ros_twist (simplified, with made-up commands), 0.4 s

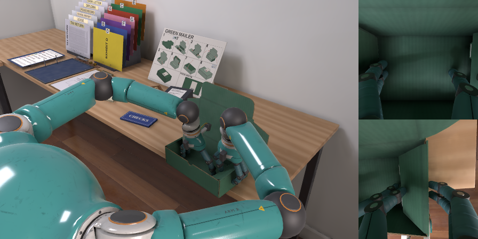R 589 -116 809, 18 10 -98, -5 -99 -11, 44, tips 0 -33 147, 12 27 147, -12 28 147. L 600 21 779, 25 -1 -97, -11 -99 -2, 126, tips 0 72 145, 12 -71 147, -12 -72 147. Base. Camera -106 -547 1487, 63 59 -51, 68 -73 0

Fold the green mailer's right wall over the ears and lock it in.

right_twist: {linear: {x: -0.002, y: -0.002, z: -0.045}, angular: {x: -0.14, y: 0.01, z: -0.02}}
right_gripper: {position: 0.021}
right_thumb: {thumb_x: 0.000, thumb_y: 0.019, thumb_z: -0.005}
right_index: {index_x: 0.000, index_y: -0.011, index_z: -0.002}
right_middle: {middle_x: 0.000, middle_y: -0.013, middle_z: -0.002}
left_twist: {linear: {x: 0.000, y: 0.000, z: 0.000}, angular: {x: 0.00, y: 0.00, z: 0.00}}
left_gripper: {position: 0.112}
left_thumb: {thumb_x: 0.000, thumb_y: 0.000, thumb_z: 0.000}
left_index: {index_x: 0.000, index_y: 0.000, index_z: 0.000}
left_middle: {middle_x: 0.000, middle_y: 0.004, middle_z: 0.000}
cmd_vel: {linear: {x: 0.000, y: 0.000}, angular: {z: 0.000}}
